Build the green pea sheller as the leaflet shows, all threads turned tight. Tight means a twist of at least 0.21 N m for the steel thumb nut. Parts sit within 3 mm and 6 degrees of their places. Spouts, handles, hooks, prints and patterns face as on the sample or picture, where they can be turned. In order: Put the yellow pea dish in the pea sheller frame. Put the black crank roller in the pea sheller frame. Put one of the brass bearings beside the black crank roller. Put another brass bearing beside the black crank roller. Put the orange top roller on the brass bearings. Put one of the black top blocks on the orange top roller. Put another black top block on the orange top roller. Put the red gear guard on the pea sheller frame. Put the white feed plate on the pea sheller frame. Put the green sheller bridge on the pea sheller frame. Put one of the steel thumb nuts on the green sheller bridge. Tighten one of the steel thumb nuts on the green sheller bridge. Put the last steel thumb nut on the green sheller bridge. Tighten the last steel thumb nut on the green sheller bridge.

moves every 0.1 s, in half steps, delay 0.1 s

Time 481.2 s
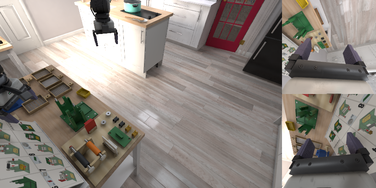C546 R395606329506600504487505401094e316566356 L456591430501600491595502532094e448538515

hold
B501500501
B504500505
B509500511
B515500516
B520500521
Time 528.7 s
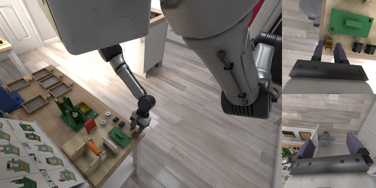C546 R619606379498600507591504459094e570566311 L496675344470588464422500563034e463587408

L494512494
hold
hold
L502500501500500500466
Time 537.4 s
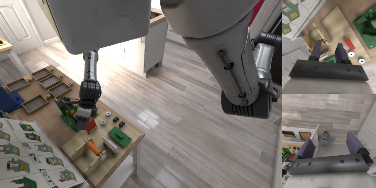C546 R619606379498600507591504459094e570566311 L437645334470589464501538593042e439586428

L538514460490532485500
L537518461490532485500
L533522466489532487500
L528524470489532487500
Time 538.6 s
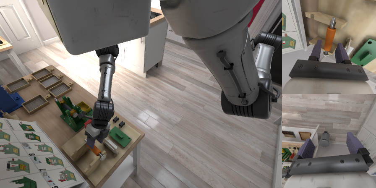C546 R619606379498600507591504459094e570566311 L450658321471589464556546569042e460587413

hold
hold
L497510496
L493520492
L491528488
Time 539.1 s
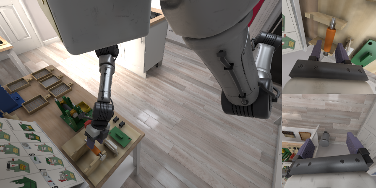C546 R619606379498600507591504459094e570566311 L449660320471589464556546569042e459588412

L489532487
L488530489
L490524492
L496514495
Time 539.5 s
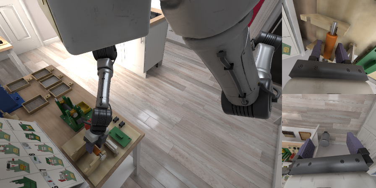C546 R619606379498600507591504459094e570566311 L447666318471589464556546569042e457589407

L499504497
hold
L500500500502500501460
L500500500502500501460
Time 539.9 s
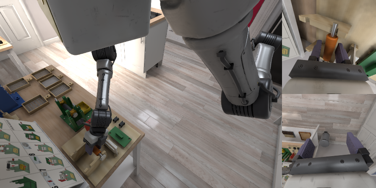C546 R619606379498600507591504459094e570566311 L447667317471589464556546569042e457589406

L500500500500500500460
hold
L499500502501500498465
hold
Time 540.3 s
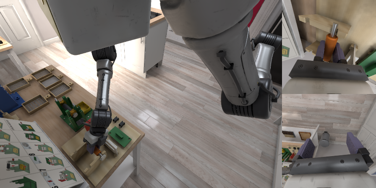C546 R619606379498600507591504459094e570566311 L447667317472589465556545570025e457589406

hold
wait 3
L500486500
L500470500
L500450500
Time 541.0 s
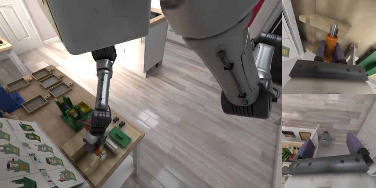C546 R619606379498600507591504459094e570566311 L447665317472589465556545570025e457588408

L500434500499500502500
L499412502
L495398509
L475408529
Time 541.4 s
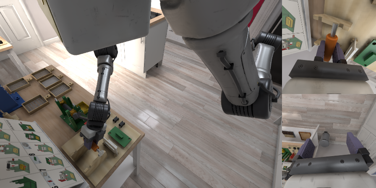C546 R619606379498600507591504459094e570566311 L447649318472589465556545569025e459587414

L451432555
L430464576e453488577
L423488585e422484583
L421500589e405478584
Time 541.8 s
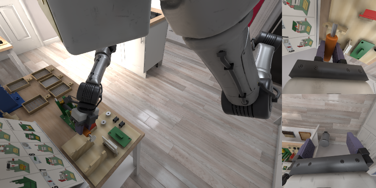C546 R619605379498600507591504459094e570566311 L436637330472589465556545569025e449585430

L421500589e410470583
L424500588e405460580
L424500588e412450577
L421500589e421444573
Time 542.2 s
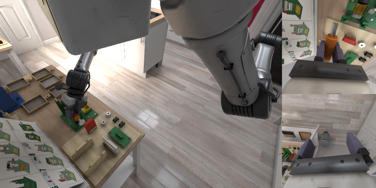C546 R619605379498600507591504459094e570566311 L420637349471589465556546569025e430577447

L424502588e416436568
L431508583e425438557
L438512571e448446544
L459518548e475468525
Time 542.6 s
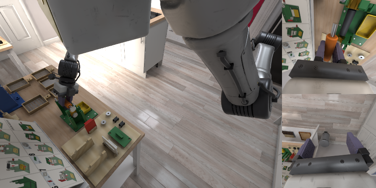C546 R619606379498600507591505459094e570566311 L404638367471589465556546569025e415564459

L479522525
L493514508
hold
hold
